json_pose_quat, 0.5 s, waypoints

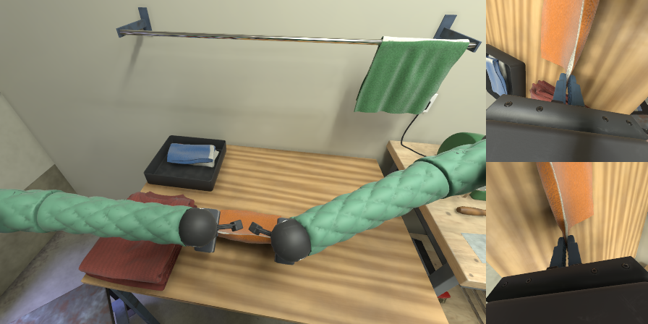R 495 -117 903, 47 -7 -88, 87 -12 48, 6. L 526 91 903, 47 -7 -88, -87 12 -48, 6. Base. Head 0 41. Camera 147 0 1532, 75 0 -66, 0 -100 0
{"right": {"position": [0.495, -0.117, 0.903], "rotation": [0.186, 0.731, 0.636, 0.163], "gripper": 0.006}, "left": {"position": [0.526, 0.091, 0.903], "rotation": [0.161, -0.636, 0.731, -0.187], "gripper": 0.006}, "base": [0.000, 0.000, 0.000], "head": [0.002, 0.716]}

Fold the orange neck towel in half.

{"right": {"position": [0.451, -0.111, 0.849], "rotation": [0.225, 0.722, 0.623, 0.198], "gripper": 0.007}, "left": {"position": [0.482, 0.097, 0.850], "rotation": [0.196, -0.626, 0.720, -0.225], "gripper": 0.007}, "head": [0.005, 0.717]}
